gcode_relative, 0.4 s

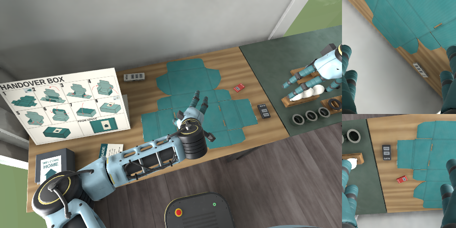R 450 -305 1133, 0 0 -100, 0 100 0, 112, tips 19 -66 131, 19 66 131, -19 66 131, -19 -66 131. L 493 48 1010, 69 -22 -69, -40 67 -62, 112, tips 19 66 131, 19 -66 131, -19 -66 131, -19 66 131. Base. Camera 221 182 1607, 41 -10 -91, -19 -98 2

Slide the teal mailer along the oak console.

T2 G91 G1 X-16.6 Y35.1 Z-18.2 A13.4 B20.4 C-14.2 S111.7
